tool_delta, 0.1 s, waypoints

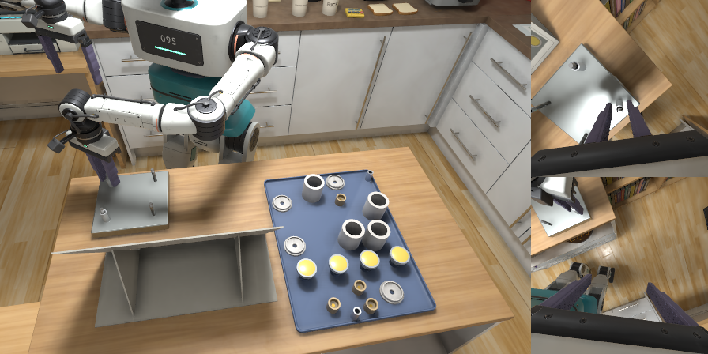R -529 605 916, 0 100 0, -93 0 35, 128. L -415 782 662, 0 100 0, -90 0 43, 34. Base. Camera 837, 3 75 66, 100 -5 0

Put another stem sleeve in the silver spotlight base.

R500500500 L499497473501500500500 B500500500
